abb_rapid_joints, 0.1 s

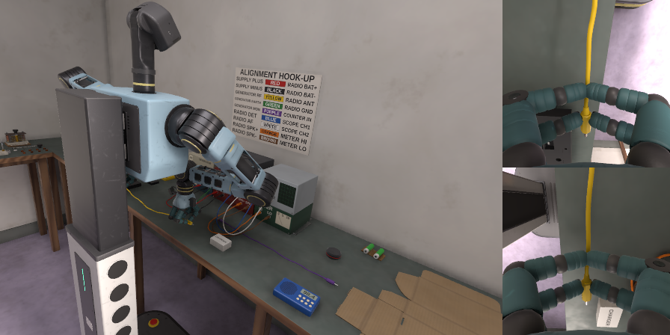R joints 46 23 -101 125 41 -92 102, 192 -21 829, -1 -1 -100, 100 5 -1, 0, tips 19 -5 107, 19 6 107, -19 11 107, -19 -10 107. L joints 22 109 -85 128 58 -32 41, 180 432 821, 0 0 -100, -100 -5 0, 0, tips 19 5 107, 19 -6 107, -19 -11 107, -19 10 107. Torso joints 760. Base. Camera -402 -761 1403, 76 57 -32, 62 -78 10
T_ROB_R: MoveAbsJ [46.0,23.4,-101.4,125.2,41.0,-92.0,102.3], vmax, fine, tool0;
T_ROB_R: g_MoveTo 0.0;
T_ROB_R: Set_thumb [18.6,-4.8,106.9];
T_ROB_R: Set_index [18.6,6.4,107.0];
T_ROB_R: Set_middle [-18.6,10.9,106.7];
T_ROB_R: Set_ring [-18.6,-10.3,106.9];
T_ROB_L: MoveAbsJ [22.1,109.3,-85.3,128.3,57.9,-31.8,40.8], vmax, fine, tool0;
T_ROB_L: g_MoveTo 0.0;
T_ROB_L: Set_thumb [18.6,5.4,107.5];
T_ROB_L: Set_index [18.6,-5.9,107.1];
T_ROB_L: Set_middle [-18.6,-10.8,107.1];
T_ROB_L: Set_ring [-18.6,10.3,107.1];
Set_torso [760.3];
Set_base [0.0,0.0,0.0];

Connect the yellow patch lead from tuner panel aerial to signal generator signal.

T_ROB_R: MoveAbsJ [49.3,22.2,-98.4,128.8,46.3,-96.1,98.7], vmax, fine, tool0;
T_ROB_R: Set_thumb [18.6,3.9,100.0];
T_ROB_R: Set_index [18.6,-7.5,95.0];
T_ROB_R: Set_middle [-18.6,-3.0,95.8];
T_ROB_R: Set_ring [-18.6,3.5,95.9];
T_ROB_L: MoveAbsJ [22.3,116.5,-80.9,134.3,64.7,-34.0,30.8], vmax, fine, tool0;
T_ROB_L: Set_thumb [18.6,-3.6,100.5];
T_ROB_L: Set_index [18.6,8.0,95.0];
T_ROB_L: Set_middle [-18.6,4.0,96.0];
T_ROB_L: Set_ring [-18.6,-4.5,96.0];
Set_base [-0.1,0.0,0.0];
